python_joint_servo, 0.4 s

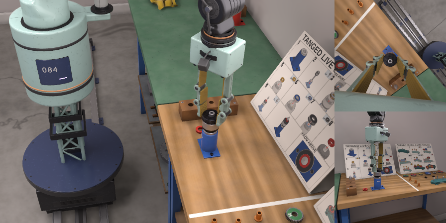R joints -36 40 99 0 41 -93, 673 468 144, 0 0 -100, -78 -63 0, 53. Torso joints 159. Camera 1600 154 940, -76 15 -63, 19 98 0
arm.servo_j([-0.630, 0.699, 1.722, -0.002, 0.723, -1.619])
arm.gripper.move(0.053)
torso.move(0.159)

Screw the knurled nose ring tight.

arm.servo_j([-0.630, 0.700, 1.721, -0.001, 0.723, -0.943])
arm.gripper.move(0.044)
